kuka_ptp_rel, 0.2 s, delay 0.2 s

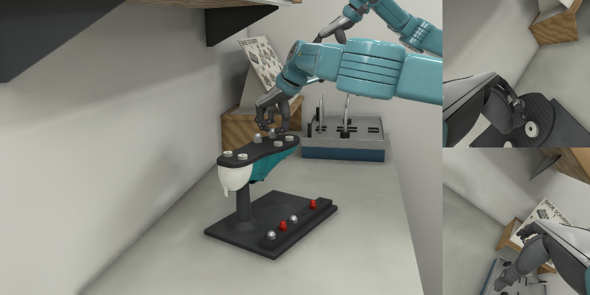R joints 118 42 -72 99 78 -98 55, 532 -195 353, 0 0 -100, 100 0 0, 96, tips 15 -12 123, 21 106 124, 4 106 125. L joints 117 40 -101 98 76 -63 51, 586 159 197, -1 1 -100, -97 23 1, 6, tips 18 -32 106, 18 -61 108, 7 -45 63. Torso joints 275. Base. Camera 197 1125 470, 47 -84 -28, -88 -48 -5

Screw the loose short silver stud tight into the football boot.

L: PTP_REL {A1 -5.75, A2 -2.32, A3 7.90, A4 -10.34, A5 14.06, A6 -5.91, A7 -32.06}
L: GRIP(2.3)
L: SET_thumb({thumb_x 0.4, thumb_y 2.2, thumb_z 1.8})
L: SET_index({index_x -0.5, index_y -3.8, index_z 2.0})
